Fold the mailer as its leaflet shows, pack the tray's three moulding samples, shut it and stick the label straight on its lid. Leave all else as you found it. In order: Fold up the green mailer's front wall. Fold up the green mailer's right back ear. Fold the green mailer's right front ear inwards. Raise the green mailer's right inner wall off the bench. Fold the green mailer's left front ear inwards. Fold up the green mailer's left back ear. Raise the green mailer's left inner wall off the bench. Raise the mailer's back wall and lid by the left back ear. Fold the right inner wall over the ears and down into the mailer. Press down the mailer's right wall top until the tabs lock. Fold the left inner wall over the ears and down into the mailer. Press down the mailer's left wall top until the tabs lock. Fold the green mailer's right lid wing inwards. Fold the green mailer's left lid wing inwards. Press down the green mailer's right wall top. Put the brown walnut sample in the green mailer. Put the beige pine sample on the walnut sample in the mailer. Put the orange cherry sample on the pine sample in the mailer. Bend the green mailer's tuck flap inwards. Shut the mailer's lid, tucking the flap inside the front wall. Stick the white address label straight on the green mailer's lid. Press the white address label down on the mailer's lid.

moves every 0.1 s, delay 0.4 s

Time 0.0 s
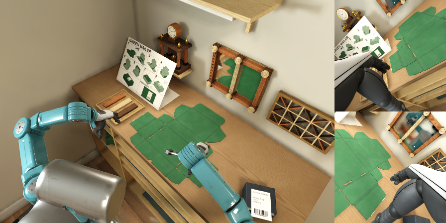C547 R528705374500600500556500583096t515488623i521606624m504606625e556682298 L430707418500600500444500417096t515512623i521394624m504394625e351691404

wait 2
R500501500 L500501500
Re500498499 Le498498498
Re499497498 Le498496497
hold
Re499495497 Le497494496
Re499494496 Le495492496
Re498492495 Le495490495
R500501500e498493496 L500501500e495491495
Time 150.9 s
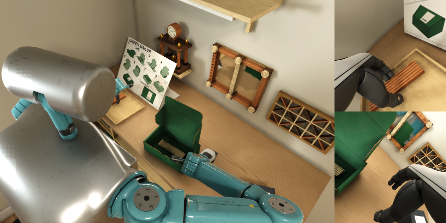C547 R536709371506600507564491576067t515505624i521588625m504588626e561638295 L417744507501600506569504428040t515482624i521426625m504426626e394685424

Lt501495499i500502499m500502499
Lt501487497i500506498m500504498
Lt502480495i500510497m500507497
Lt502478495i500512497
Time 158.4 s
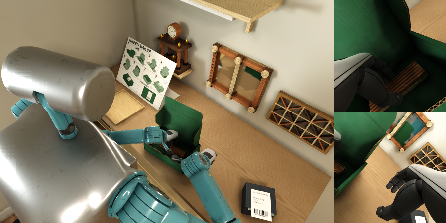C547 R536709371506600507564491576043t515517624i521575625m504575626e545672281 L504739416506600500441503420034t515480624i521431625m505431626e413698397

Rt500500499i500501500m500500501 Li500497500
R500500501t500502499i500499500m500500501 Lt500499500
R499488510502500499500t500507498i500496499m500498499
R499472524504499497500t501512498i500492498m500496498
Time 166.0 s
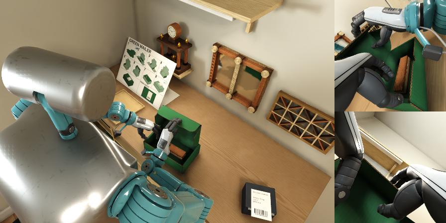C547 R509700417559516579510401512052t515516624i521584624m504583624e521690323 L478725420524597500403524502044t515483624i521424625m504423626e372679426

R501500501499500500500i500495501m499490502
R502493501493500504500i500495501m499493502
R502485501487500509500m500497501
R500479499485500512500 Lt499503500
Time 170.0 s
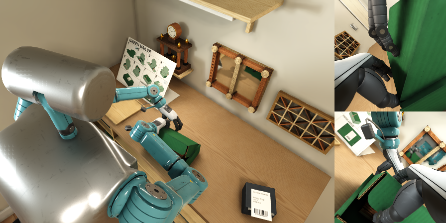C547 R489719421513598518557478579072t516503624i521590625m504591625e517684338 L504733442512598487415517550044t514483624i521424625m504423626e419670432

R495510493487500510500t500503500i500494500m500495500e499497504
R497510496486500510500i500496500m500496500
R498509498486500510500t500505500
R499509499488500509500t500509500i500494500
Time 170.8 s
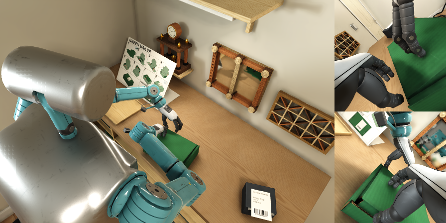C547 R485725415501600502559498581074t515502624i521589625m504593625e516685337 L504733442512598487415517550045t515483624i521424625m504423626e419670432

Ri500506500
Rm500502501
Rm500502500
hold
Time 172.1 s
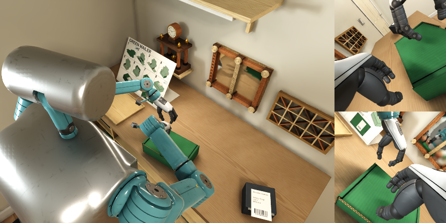C547 R493717412493600499553505585044t515516625i521576625m504575625e525683332 L495726451512599490410515540033t516478624i521430625m504430626e407667438

R549493469512492501500 L460477469501484502500i500499500
R548494467512492500500e519465439 L468480474501487501500
R546495466512493499500e514461443 L483489486500493500500
R545496464512494499500
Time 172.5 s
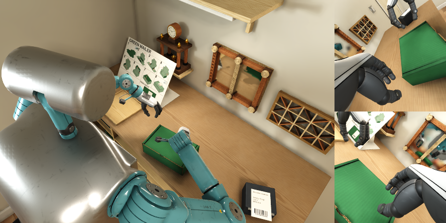C547 R514713401488598514539492592034t515521625i521571625m504571625e543677306 L476717450511599497402511518027t515474624i521432625m504432626e379661441

R545497463512495499500
R543498461512496498500
R541499460513497497500
R539500458513498496500
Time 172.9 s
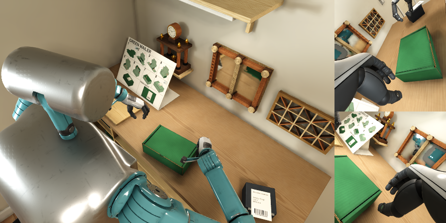C547 R534710388486595529528476593033t515522625i521571625m504571625e551664280 L463709440509600501400509500029t515476624i521431625m504431625e363655438

R537500456513499495500
R534502455513500494500
R532504454513501494500
R531505452513502493500
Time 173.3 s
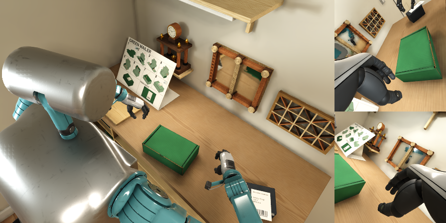C547 R552709372487589545522459588033t515522625i521571625m504571625e551647263 L463709440509600500400509500029t515476624i521431625m504431625e363655438

R528506451513504493500
R526507450513505493500
R523508450513506492500
R521510449513508491500
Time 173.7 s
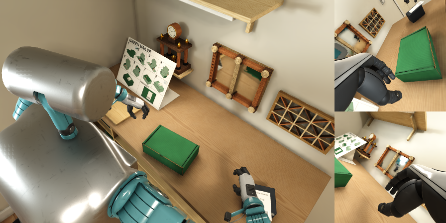C547 R567709353494579560518441579033t515522625i521571625m504571625e548639256 L463709440509600500400509500029t515476624i521431625m504431625e363655438

R519511448513509491500
R514510458510508493500
R507506478
R502502495502501499500
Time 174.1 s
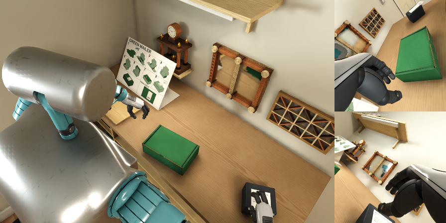C547 R579711332506567574515426565033t515522625i521571625m504571625e546640254 L463709440509600500400509500029t515476624i521431625m504431625e363655438

hold
hold
hold
hold
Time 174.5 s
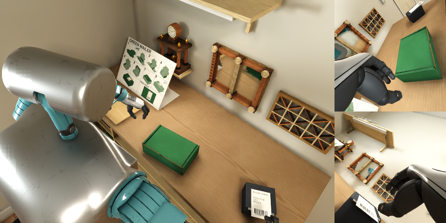C547 R586714315520555581513417553033t515522625i521571625m504571625e545647254 L463709440509600500400509500029t515476624i521431625m504431625e363655438

R500513502
R500526503
R501532506e496532516
R502528510
R504521518
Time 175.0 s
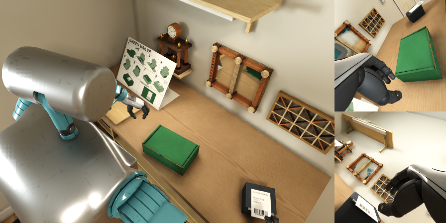C547 R586714316520554581513416553033t515522625i521571625m504571625e545648254 L463709440509600500400509500029t515476624i521431625m504431625e363655438

R505513522
R506506522
R505503518
R503501510
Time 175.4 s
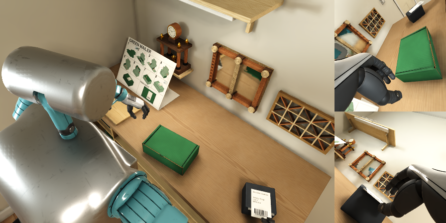C547 R586726318520554582513416552033t515522625i521571625m504571625e543660260 L463709440509600500400509500029t515476624i521431625m504431625e363655438

hold
R500499500
hold
hold
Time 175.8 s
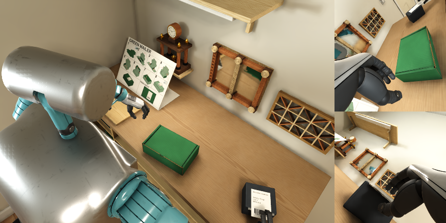C547 R588729327520554581513416553033t515522625i521571625m504571625e543665265 L463709440509600500400509500029t515476624i521431625m504431625e363655438

Rt500506500i500495500m500495500
hold
Rt500506500i500495500m500495500
Rt500505500i500495500m500495500
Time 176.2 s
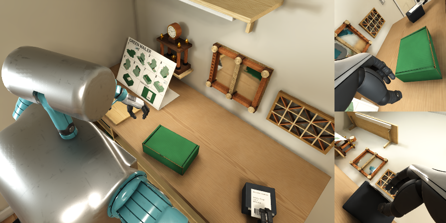C547 R589729328520554581513416553033t515522625i521571625m504571625e543665265 L463709440509600500400509500029t515476624i521431625m504431625e363655438

Rt500505500i500495500m500495500
Rt500505500i500495500m500495500
Rt500505500i500495500m500495500
Rt500505500i500495500m500495500
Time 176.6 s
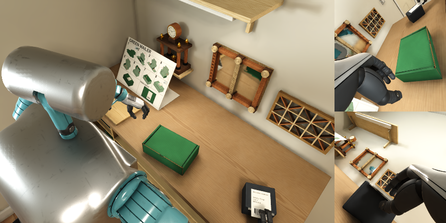C547 R589729328520554581513416553022t515529625i521566625m504566625e543665265 L463709440509600500400509500029t515476624i521431625m504431625e363655438

Rt499506500i500495500m500495500
Rt499506500i500494500m500495500
Rt500506500i500494500m500495500
Rt500504499i500498499m500499499
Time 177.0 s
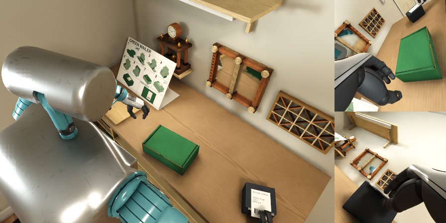C547 R589729328520554581513416553009t516534625i521559626m504559625e543665265 L463709440509600500400509500029t515476624i521431625m504431625e363655438

Rt501508497i499497498m500498498
Rt501512496i499494497m500497498
Rt501511496i499492497m500496498
hold
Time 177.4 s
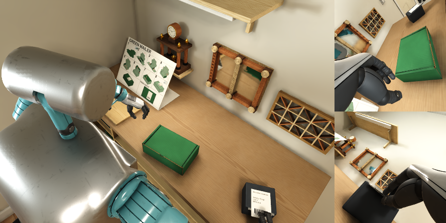C547 R589729328520554581513416553002t515538626i521555626m504555626e543665265 L463709440509600500400509500029t515476624i521431625m504431625e363655438

Rm500495498
Rt501508497
hold
R500501500
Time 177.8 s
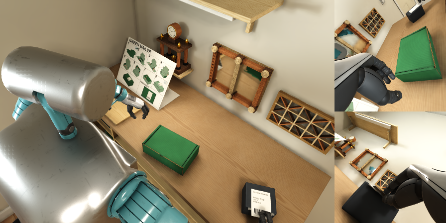C547 R589729328521554582513416552000t515542624i521555626m504556625e543665265 L463709440509600500400509500029t515476624i521431625m504431625e363655438

R499495497 L501500499
R498486494 L501500498500500501500
R498474491
R498464491
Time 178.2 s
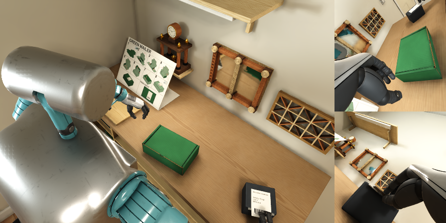C547 R589729328521554582513416552000t515542624i521555626m504556625e543665265 L463709440509600500400509500029t515476624i521431625m504431625e363655438

R498459494
R497459496
R493462500500501500500
R485467506500502500500
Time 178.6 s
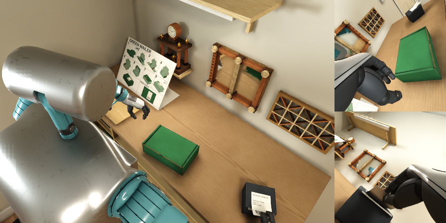C547 R588721325521554581513416553000t515542624i521553625m504554625e544658260 L463709440509600500400509500029t515476624i521431625m504431625e364655439

R474478519500503500500
R464488531500503501500
R460495538500504501500
R460498539500504500500
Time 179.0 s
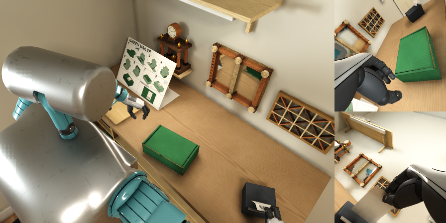C547 R586705325522555581514416553000t515542624i521553625m504554625e546641253 L463709440508600500400508500029t515476624i521431625m504431625e364655439

R461500539500504500500
R461500539500504500500
R461500539500505500500
R460500539500505500500
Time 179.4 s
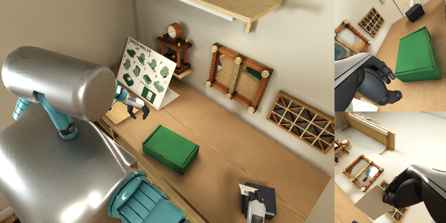C547 R571700337526556579518417553000t515542624i521553625m504554625e546633252 L463709440508600500400508500029t515476624i521431625m504431625e364655439

R461499539500504500500e499537515
R461499539499504500500e498540520
R461500539499504500500
R461500539499504500500
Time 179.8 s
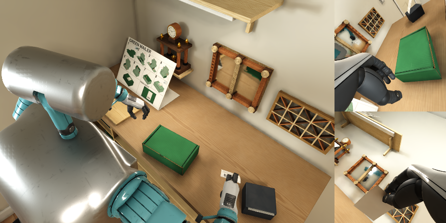C547 R555700354531556577522417551000t515542624i521553625m504554625e546642254 L463709440508600500400508500029t515476624i521431625m504431625e364655439

R461500539499505500500
R461500539500505500500
R461500539500504499500
R461500539499504499500
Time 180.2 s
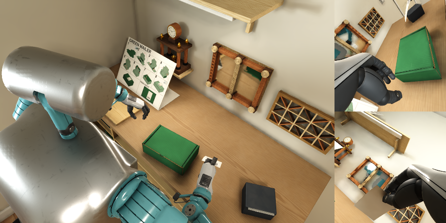C547 R539700370536556574525417550000t515542624i521553625m504554625e545660261 L463709440508600500400508500029t515476624i521431625m504431625e364655439

R461500539499505500500e470537548
R461502539500505501500e467531550
R462508538500504500500
R466513535499504500500
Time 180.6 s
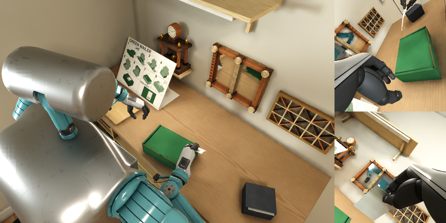C547 R522700387541556571528417549000t515542624i521553625m504554625e536681277 L463709440508600500400508500029t515476624i521431625m504431625e364655439

R479510521
R492504507
hold
R500501499t500507497
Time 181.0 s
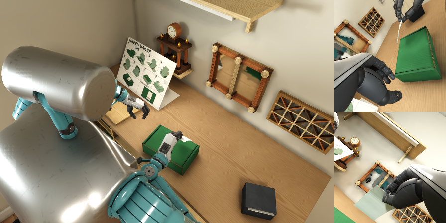C547 R507702403546557568532418547000t515542624i521553625m504554625e522695297 L463709440508600500400508500029t515476624i521431625m504431625e364655439

hold
R500505501
R501513502500499499500
R500517501
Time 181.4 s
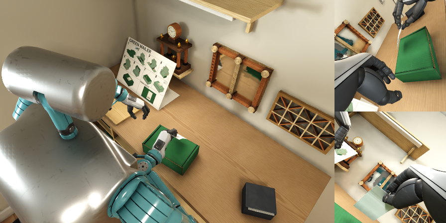C547 R503704407547558567533418547000t515542624i521553625m504554625e516697303 L463709440508600500400508500029t515476624i521431625m504431625e364655439

R499515499
R497513496 L511503497500502500500
R495514493501500499500 L531509490500505501500e532515506
R494517491502500499500 L547514484500507501500e548521507
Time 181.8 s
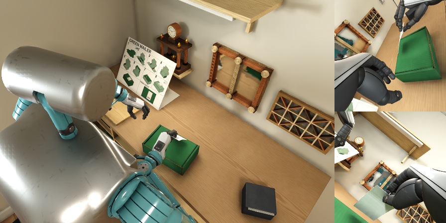C547 R503708407547557567532418548000t515542623i521553625m504554625e515698303 L463709440508600500400508500029t515476624i521431625m504431625e364655439

R494519490503500498500 L552515483500507501500
R494520491504500497500 L551515481501507501500
R494520493505499496500 L549514479501508501500
R496518494505500497500 L547514474500508501500
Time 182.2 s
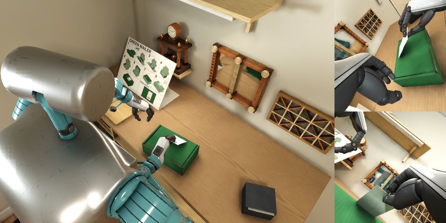C547 R501714405548556568531417547000t515542623i521553625m504554625e514698302 L471712437508600499400508505029t515476624i521431625m504431625e369658440

R498514496505500497500 L544514470500507501500
R498509498 L538514468501507501500
R499504499501500499500 L533514471501506501500
L523516479500504501500
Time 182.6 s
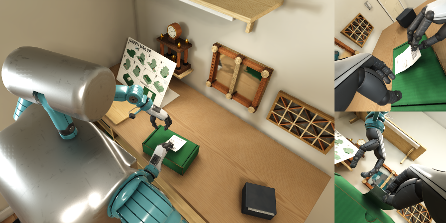C547 R499722402549549572527413542000t515542623i521553625m504554625e511700300 L492718429506600499401506516029t515476624i521431625m504431625e392666440

L511519490500502500500
Rt500507498 L502516498
Lt498498500
L497511501
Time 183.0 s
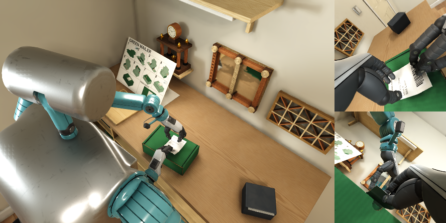C547 R499725401551545573525411538000t515542623i521553625m504554625e509700301 L508724416503600499403503525029t515476624i521431625m504431625e411671434

Lt498497500
hold
Rt501506498i500496498 Lt498496500
R500497501t500502500i500499500m500499500 L498511501
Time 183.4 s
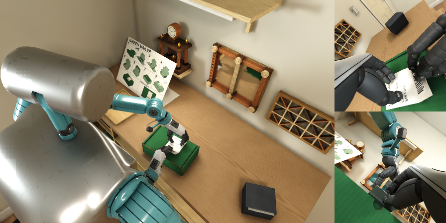C547 R499725401551546573525411538000t514541624i521553625m504553625e509700301 L510727415503600499404503526031t516477624i521431625m504431625e415672432

R500494500t500499500i500501500m500501500e504498501 Lt497496500
R500494499t500499500i500502500m500502500
R499495499t500500499i500503500m500503500 Lt497495499
R498496498t500501499i500503500m500503500
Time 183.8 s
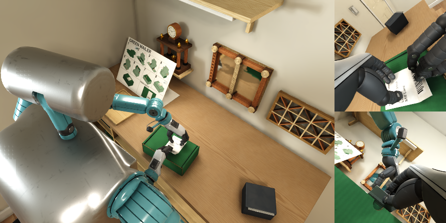C547 R499725401551546573525411538000t514541624i521553625m504553625e509700301 L510727415503600499404503526030t516477624i521431625m504431625e415672432

R498497497t500498498i500506500m500506500
R497498493500498500500t501495498i500509500m500508500 Lt497494499
R495498488500496500500t501496498i500508501m500507501 Lt497494500
R493498485500495500500t501500498
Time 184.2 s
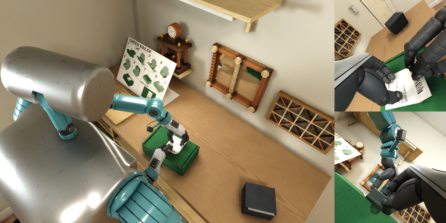C547 R498723401551546573525411538006t514534625i521555625m504555625e510700301 L510727415502600499403503526030t516477624i521431625m504431625e415672432

R492498485500495501500 Lt497497500i500502500m500501500
R492498485500495501500t501504498 Lt498497499i500503499
R492499486500495500500t500505498 Lt497499499
R494499489t500506498 Lt496501500i499500500
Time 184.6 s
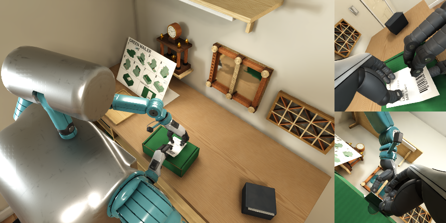C547 R498723398549545575523411539024t515525625i521564625m504564625e512699299 L510727414503600499404503526027t517474624i521431625m504432625e415672432

Rt500505499 Lt495503501i500499501m500499501
R501500499499500501500t500501501
Lt496504501
Li500498500
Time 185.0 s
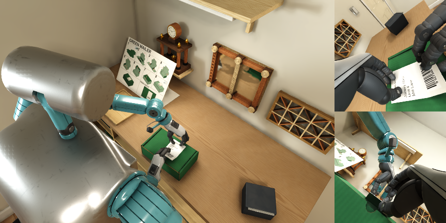C547 R495722394543545578520411540022t516527623i521564626m504564625e514698295 L510727414503600499404504526021t520470623i521434624m504433624e415673432

R504497492500499500500
R510490476501496500500 Lm500498500
R520487466501495500500e532480470
R532488468501494500500 Lt496505502
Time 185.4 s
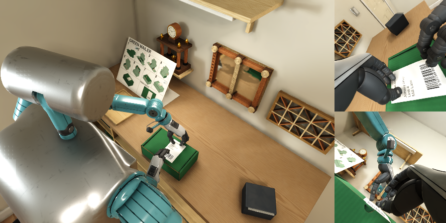C547 R494722392543546578521411540020t516529624i521564626m504564625e515698293 L510727414504600498404504526021t520470623i521434625m504433625e415673432

R540490475502494499500 L497503504
R543492479502495499500 L497490504t496504501
R544492480502495500500 L493484494500501500500
R544492480501495500500 L484488475500503499500t498503501i500499501
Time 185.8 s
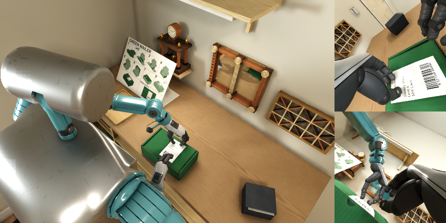C547 R500718382539545581519411541020t516529624i521564626m504564625e522694285 L510727414504600499404504526022t520470623i521433625m504432624e415673432

R535494484501496500500 L476498462500504500500e484505501
R517497492 L474502459500504500500t499501500
R504500499 L480505468500504500500
L490509484
